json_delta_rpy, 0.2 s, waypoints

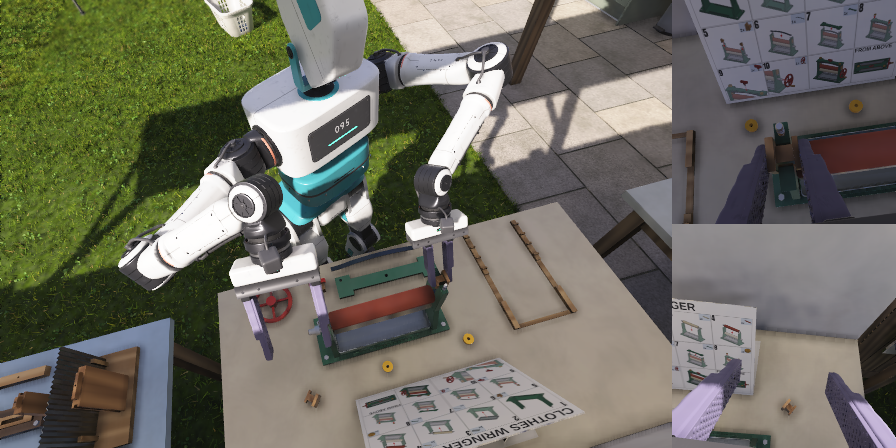R 482 -402 453, 53 -31 -79, -50 -86 0, 89. L 537 -47 253, 44 -22 -87, -46 -89 0, 30. Base. Camera 656 -399 1017, -46 30 -84, 66 75 -9

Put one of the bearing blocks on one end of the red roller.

{"right": {"position": {"x": 0.0, "y": 0.0, "z": 0.1}}, "left": {"position": {"x": 0.0, "y": 0.0, "z": -11.0}, "grip": 0.00}}
